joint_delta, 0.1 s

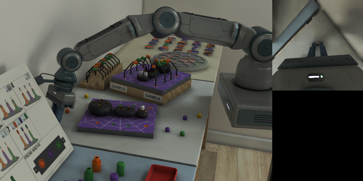R joints -10 74 25 44 -22 51 -15, 772 264 818, 20 17 -96, 66 -75 0, 15. Torso joints 520. Base. Camera 465 1450 1419, 3 -93 -36, -100 -5 5

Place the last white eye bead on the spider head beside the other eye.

R502488500511501501502485 B500500500
